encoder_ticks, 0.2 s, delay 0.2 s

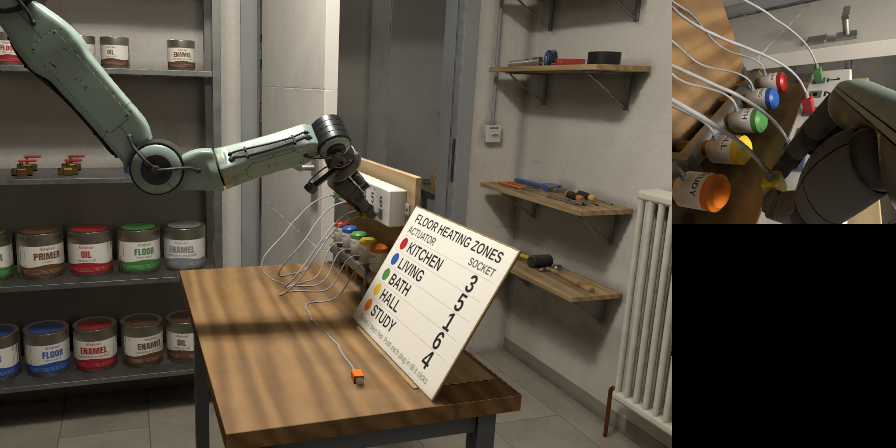R joints 38 32 75 46 -76 -112, 724 -307 221, 59 -29 -75, 47 88 3, 6, tips 19 37 148, 22 69 150, 8 54 76, -13 52 68. Torso joints 752. Base. Camera -440 -1237 504, 74 64 -21, 66 -75 3
2475,2407,2906,2569,1179,777,6,19,37,148,22,69,150,8,54,76,-13,52,68,752,0,0,2048

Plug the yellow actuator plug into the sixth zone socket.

2479,2437,2850,2586,1173,738,0,20,46,146,24,60,147,8,53,76,-13,52,67,752,0,0,2048
